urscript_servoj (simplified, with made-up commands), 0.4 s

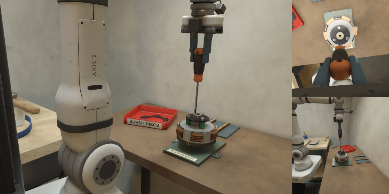R joints -4 -5 99 0 85 -2, 436 30 303, 2 1 -100, 11 -99 -1, 31. Torso joints 392. Camera -158 -445 384, 61 75 -26, 78 -63 2
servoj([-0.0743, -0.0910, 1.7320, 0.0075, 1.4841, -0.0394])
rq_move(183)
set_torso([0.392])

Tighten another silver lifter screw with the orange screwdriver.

servoj([-0.0090, -0.0714, 1.7107, 0.0151, 1.4960, -1.0480])
rq_move(255)
